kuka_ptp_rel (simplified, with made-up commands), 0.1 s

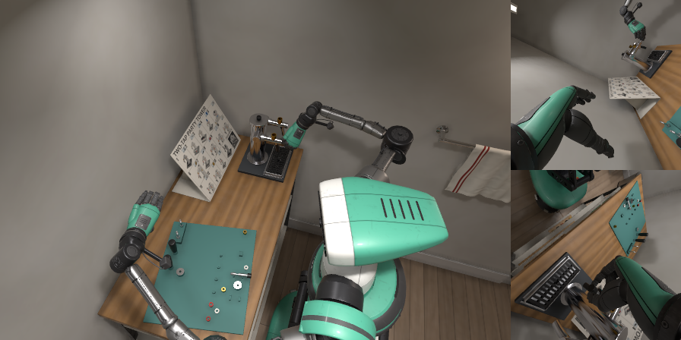R joints 82 118 -77 106 116 -67 -118, 341 -570 999, 48 -40 -78, 6 91 -42, 5, tips 15 32 124, 16 58 125, 7 45 62, -10 43 56, -22 42 51. L joints 88 30 -57 66 122 -60 -76, 642 30 1162, 42 -50 -76, 14 86 -49, 96, tips 15 12 123, 21 -106 124, 4 -106 125, -13 -107 122, -28 -104 102. Torso joints 252. Base. Camera 169 501 2084, 18 -62 -76, -95 -30 2

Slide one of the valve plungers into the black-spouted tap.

R: PTP_REL {A1 -0.10, A2 -0.60, A3 0.21, A4 -0.36, A5 -0.18, A6 -0.02, A7 0.30}
R: GRIP(0.0)
L: PTP_REL {A1 -0.01, A2 0.04, A3 0.00, A4 0.07, A5 0.00, A6 0.02, A7 0.03}
